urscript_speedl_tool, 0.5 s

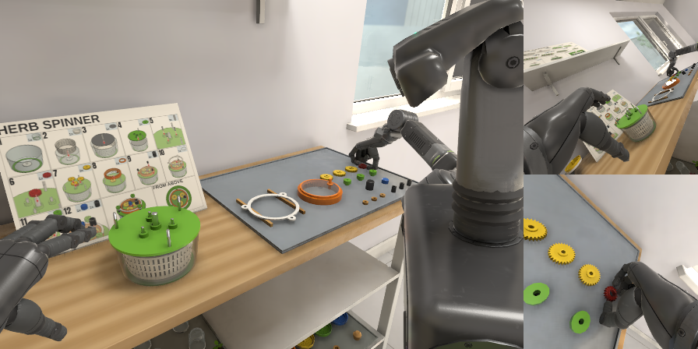R 373 465 1128, -1 100 0, -66 -1 75, 20, tips 17 23 106, 17 72 108, 7 44 75, -10 40 66, -22 39 59. L -224 286 323, 12 64 76, -10 76 -64, 96, tips 15 12 123, 21 -106 124, 4 -106 125, -13 -107 122, -28 -104 102. Base. Camera 467, 1 40 92, 100 -2 0

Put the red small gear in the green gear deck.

speedl(in_tool([0.000, 0.001, 0.001, 0.00, 0.00, 0.00]), a=5) # right
rq_move(225) # right
set_thumb([0.000, 0.003, 0.000]) # right
set_index([0.001, -0.012, -0.001]) # right
set_middle([0.000, 0.000, 0.000]) # right
set_ring([0.000, 0.000, 0.000]) # right
set_little([0.000, 0.000, 0.000]) # right
speedl(in_tool([0.000, 0.000, 0.000, 0.00, 0.00, 0.00]), a=5) # left
rq_move(0) # left
set_thumb([0.000, 0.000, 0.000]) # left
set_index([0.000, 0.000, 0.000]) # left
set_middle([0.000, 0.000, 0.000]) # left
set_ring([0.000, 0.000, 0.000]) # left
set_little([0.000, 0.000, 0.000]) # left
set_base([0.000, 0.000, 0.000])
